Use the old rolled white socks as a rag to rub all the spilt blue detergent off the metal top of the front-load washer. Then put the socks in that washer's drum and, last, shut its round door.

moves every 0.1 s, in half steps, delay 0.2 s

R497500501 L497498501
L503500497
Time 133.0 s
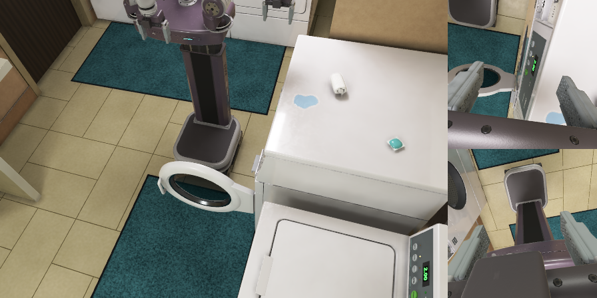C555 R416739555499600500405499530094e394648611 L542739575500600500595500470094e485646593

L510504491497498501500
L524510481494494500500
L540516469489492501500
L555524457487490502500
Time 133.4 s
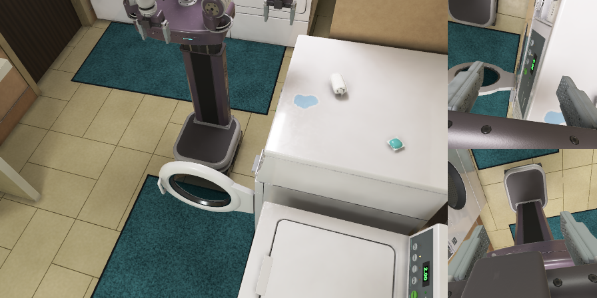C555 R416739555499600500405499530094e394648611 L545740572500600498596499472094e489646592

L566528449483488501500
L572532442480486502500
L577532442480486502500
L578532440481486500500
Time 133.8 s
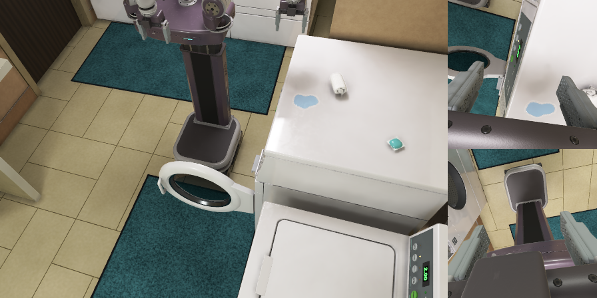C555 R416739555499600500405499530094e394648611 L558746562499599487598499480094e504650587

L578532440479484499500
L578532440478484501500
L577530442478484501500
L578530440479486499500
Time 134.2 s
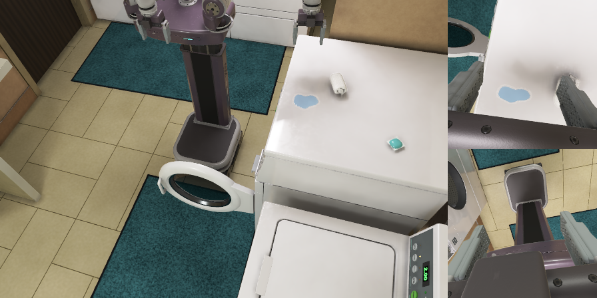C555 R416739555499600500405500530094e394648611 L575753549499596474600499491094e521659582

L578530440479486499500
L571528446481486500500
L560522455484488499500
L543516466487490500500
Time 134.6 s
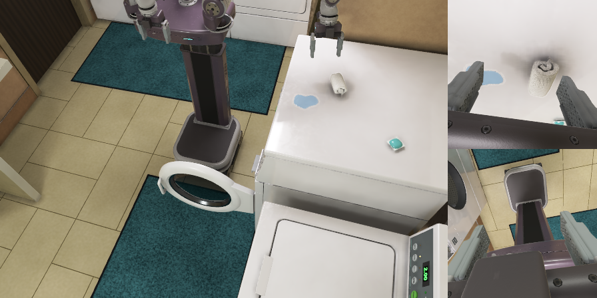C555 R416739555499600500405500530094e394648611 L592760537501592461600500501094e534671578

L529508478492494499500
L515502488494496498500
hold
L500498500
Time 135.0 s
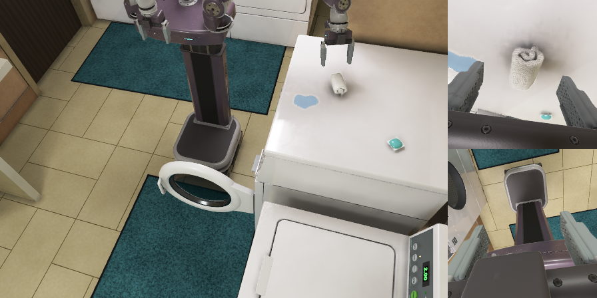C555 R416739555499600500405499530094e394648611 L599763531502589455600500506094e539677576

hold
hold
hold
hold
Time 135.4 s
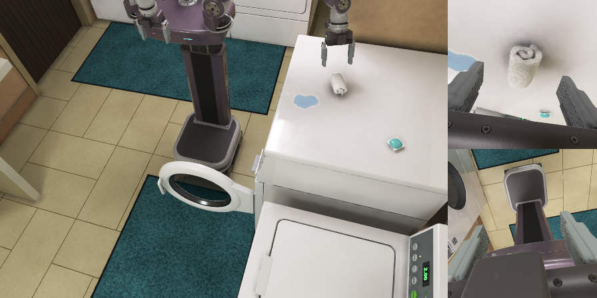C555 R416739555499600500405499530094e394648611 L599763531503589455600500506094e540677576

L495496503
L495494503
hold
hold
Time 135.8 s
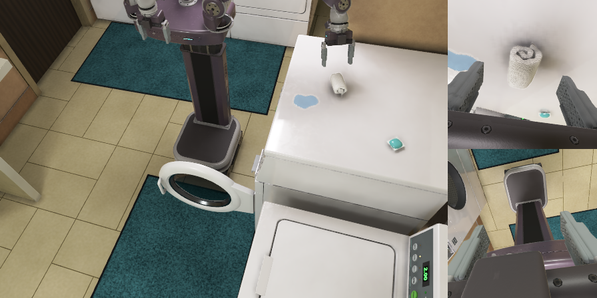C555 R416739555499600500405499530094e394648611 L599763532503589455600500506094e539677576

hold
L501502492
L502506482
L504512470
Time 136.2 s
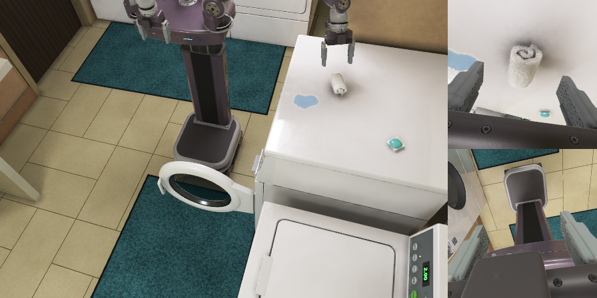C555 R416739555499600500405499530094e394648611 L599763531503589455600500506094e540677576

L505518460
L506522458
L503528465
L500534475
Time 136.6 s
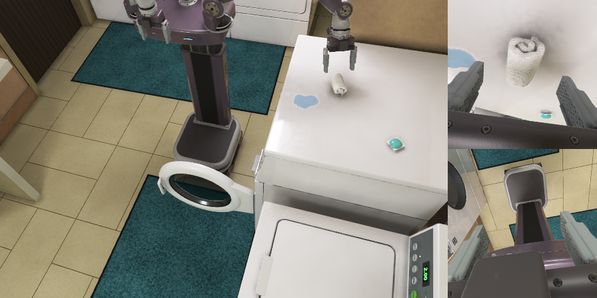C555 R416739555499600500405499530094e394648611 L601767523503589455600500506094e542683571

R497498501 L499538483
L499536489
L498536493
L497526497
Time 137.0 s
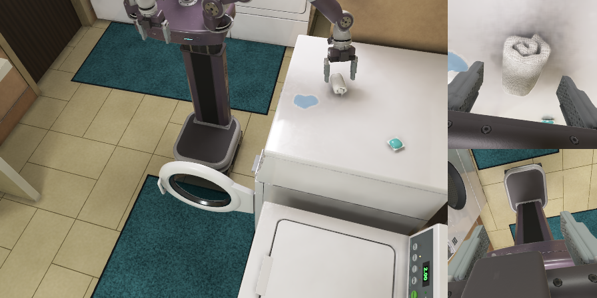C555 R416739555499600500405499530094e394648611 L601775519503589455600500506094e544688568

L498516499500498500500
L497506501
hold
hold
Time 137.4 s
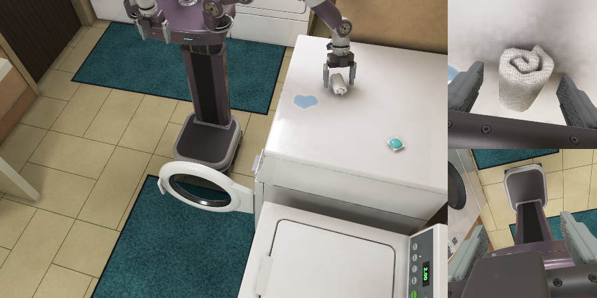C555 R416739555499600500405499530094e394648611 L601780518503589455600500507094e545691567

L497498501500500500460
L497498501500500500460
L497498501500500500460
L499498502500500500460
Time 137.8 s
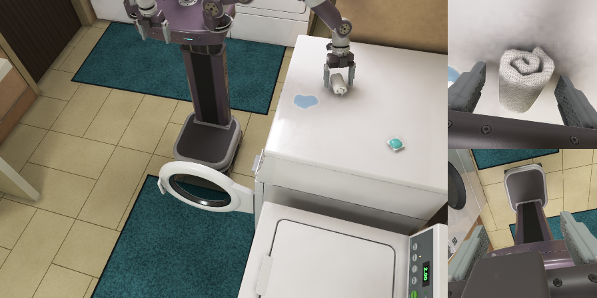C555 R416739555499600500405499530094e394648611 L601780518503589455600500507065e545691567

L499498502500500500490
L497498501500500500490
L496498501500500500490
L497498501500500500490
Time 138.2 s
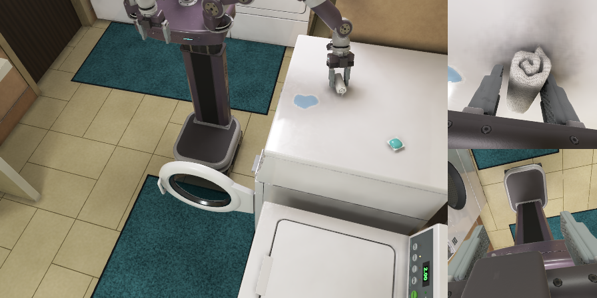C555 R416739555499600500405499530094e394648611 L601780518503589455600500507047e545691567

L497496501500500500490
L497496501498500499490
L497498501498500499490
L497498501500500500490
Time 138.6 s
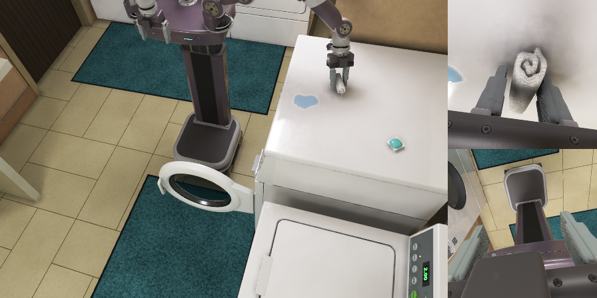C555 R416739555499600500405499530094e394648611 L601780518503589455600500507038e545691567

L497496501500500500490
L497496501500500500490
hold
hold
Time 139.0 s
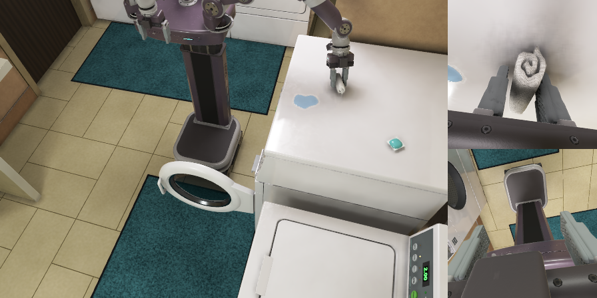C555 R416739555499600500405499530094e394648611 L601780518503589455600501507036e545691567

L494490498
L489480496501498498500
L476464490501496498500
L462458481500492500500
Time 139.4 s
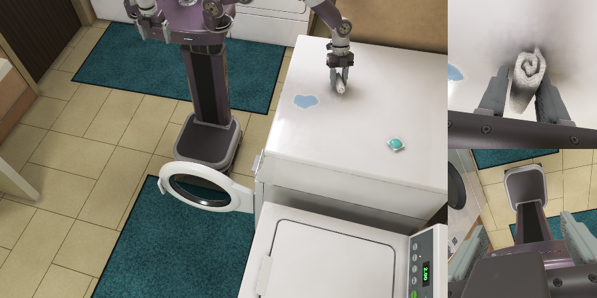C555 R417739555499600500405499530094e394648611 L601778517503589455600500508036e544689567

L447468469500490500500
L440490465500488500500
L441516463500486500500
L451532469500488500500
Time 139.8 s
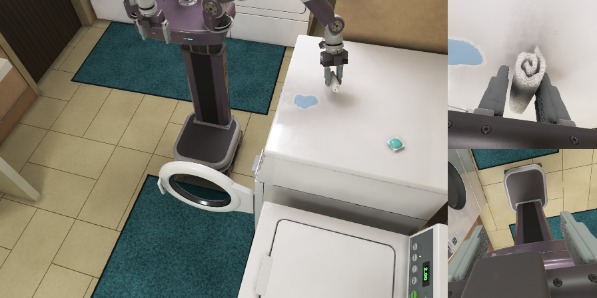C555 R416739555499600500405499531094e394648611 L591772511507589455599499515036e537680564

L467532480500492500500
L480522489
L490510499
L495500503
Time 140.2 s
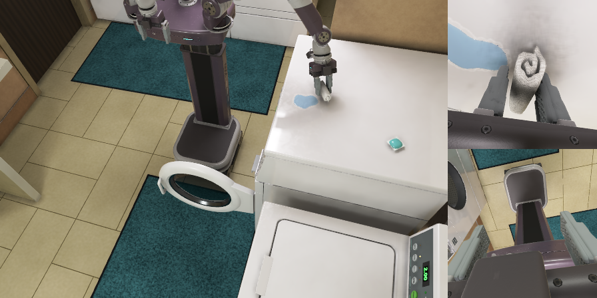C555 R416739555499600500405499530094e394648611 L584779506510589456598499521036e534681560

hold
hold
hold
L496500501
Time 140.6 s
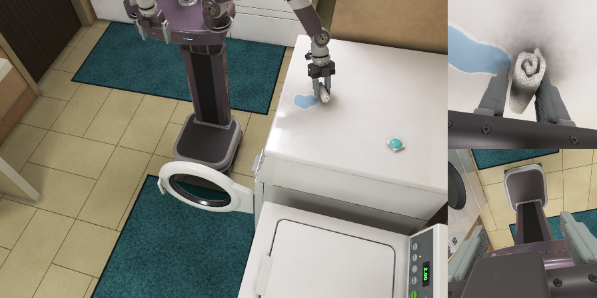C555 R416739555499600500405499531094e394648611 L583779506510589456598499521036e534681560

L490502499
L480504497
L466506495
L454506493
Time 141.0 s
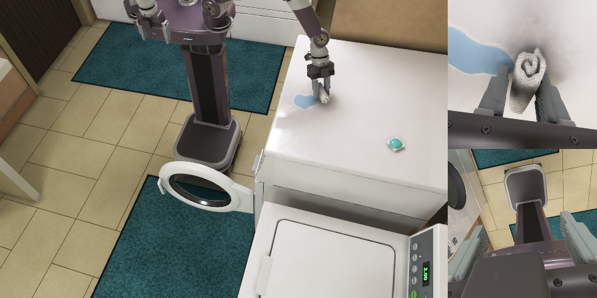C555 R416739555499600500405499530094e394648611 L581780505510589456598499521036e533681559

L444508491
L441508488
L439506488
L437506487
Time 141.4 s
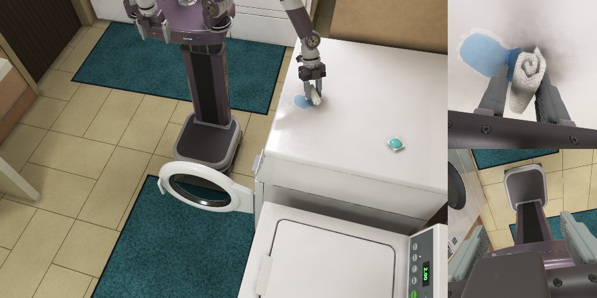C555 R416739555499600500405499530094e394648611 L571780503511589456598498521036e528677557

L437506487
L438506490
L441506493
L449506500
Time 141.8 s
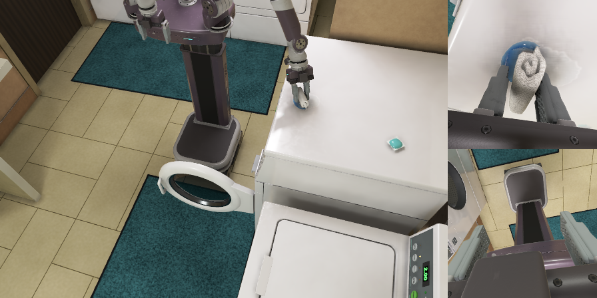C555 R416739555499600500405499530094e394648611 L559780501511589456598499521036e521674556

L466506512
L487506521
L513504523
L534504524
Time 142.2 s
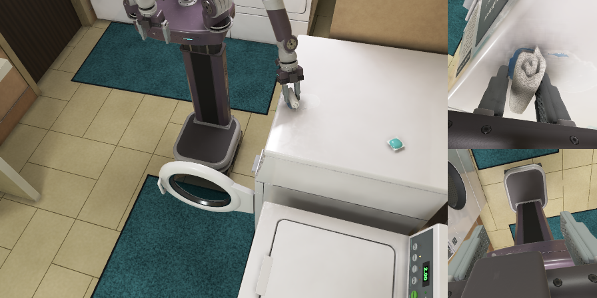C555 R416739555499600500405499530094e394648611 L552780502510589455598499521036e517672557

L550504519
L556504515
L561504512
L559504514
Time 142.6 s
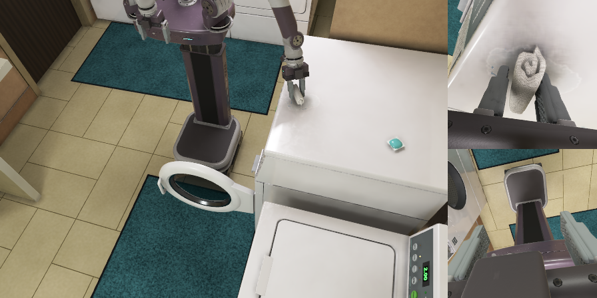C555 R416739555499600500405500530094e394648611 L561780506510589456598500521036e523674559

L559504514
L559504514
L556504510
L552506503
